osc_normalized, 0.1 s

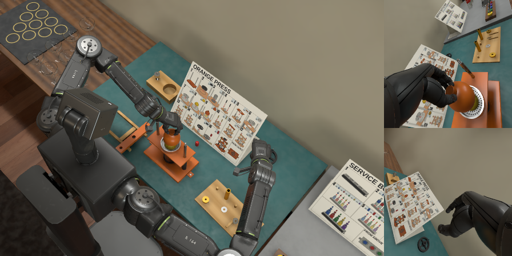R 543 -317 376, 34 24 -91, 75 52 42, 19, tips 12 18 104, 13 61 105, 5 36 62, -8 33 56, -18 33 50. L 451 3 235, -1 0 -100, -71 70 1, 16, tips 12 -22 104, 20 -50 105, 5 -52 105, -8 -36 47, -18 -35 43. Base. Camera -141 -567 1622, 41 32 -85, 68 -73 5

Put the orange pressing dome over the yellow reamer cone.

[0.000, 0.000, 0.000, 0.000, 0.000, 0.000, 0.53, 0.000, 0.000, 0.000, 0.000, 0.000, 0.000, 0.000, 0.000, 0.000, 0.000, 0.000, 0.000, 0.000, 0.000, 0.000, 0.001, -0.002, -0.006, 0.000, 0.000, 0.000, 0.97, 0.000, 0.000, 0.000, 0.000, 0.000, 0.000, 0.000, 0.000, 0.000, 0.000, 0.000, 0.000, 0.000, 0.000, 0.000, 0.000, 0.000, 0.000]
